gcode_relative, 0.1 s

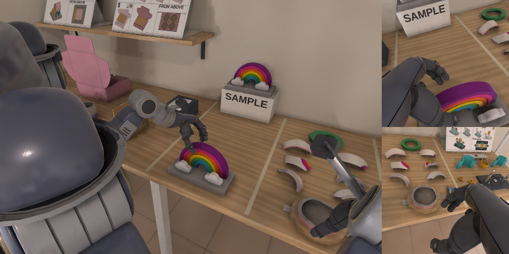R 443 -341 211, 6 37 -93, 99 -17 0, 58, tips 15 10 124, 23 83 125, 6 83 125, -10 40 66, -22 39 59. L 450 81 121, 22 -41 -88, -89 -45 -1, 58, tips 15 -10 124, 24 -84 125, 7 -83 126, -10 -40 66, -21 -39 59. Base. Camera 101 -403 576, 46 70 -55, 83 -56 -1

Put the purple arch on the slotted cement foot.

T1 G91 G1 X0.0 Y0.0 Z0.0 A0.0 B0.0 C0.0 S58.1
T2 G91 G1 X-1.4 Y3.4 Z6.4 A0.0 B0.0 C0.0 S57.9
